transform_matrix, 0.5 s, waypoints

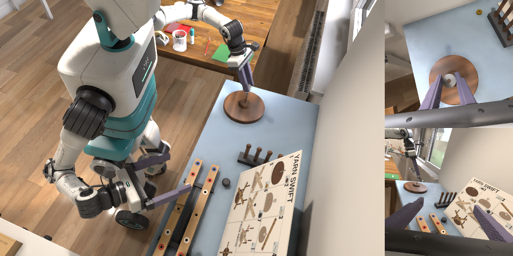R 310 -264 1049, 75 64 -19, 66 -72 19, 128. L 494 240 963, 40 -14 -91, -34 -94 0, 32. Base. Camera 435 -624 1810, -12 57 -81, 98 22 1
right matrix: 0.017 0.664 0.747 0.310 0.264 -0.724 0.637 -0.264 0.964 0.186 -0.188 1.049; gripper: 0.128
left matrix: 0.852 -0.341 0.398 0.494 -0.309 -0.940 -0.145 0.240 0.424 0.000 -0.906 0.963; gripper: 0.032
base: 0.000 0.000 0.000

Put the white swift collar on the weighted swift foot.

right matrix: 0.017 0.664 0.748 0.310 0.264 -0.724 0.637 -0.264 0.964 0.187 -0.188 1.049
left matrix: 0.852 -0.338 0.400 0.498 -0.307 -0.941 -0.141 0.231 0.424 -0.003 -0.906 0.961; gripper: 0.022
